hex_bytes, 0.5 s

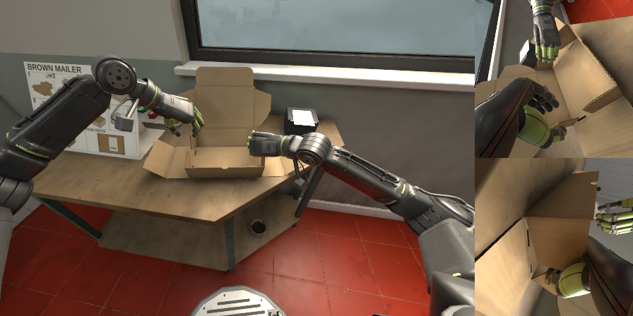R 69 381 464, -6 50 86, -100 2 -8, 0, tips 15 39 124, 18 51 124, 4 50 125, -12 50 121, -28 48 109. L -157 302 427, -10 93 36, -99 -4 -15, 34, tips 15 -22 124, 21 -71 126, 4 -71 125, -12 -72 122, -28 -74 109. Base. Head -5 44. Camera 426, 0 69 72, 100 0 0

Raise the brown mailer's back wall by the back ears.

800800800800800800FFF8008008007FB80080180080080080080080080080080077B7BDA3881E89E891A51800800800800800800800800800800800800800800800800800800800800
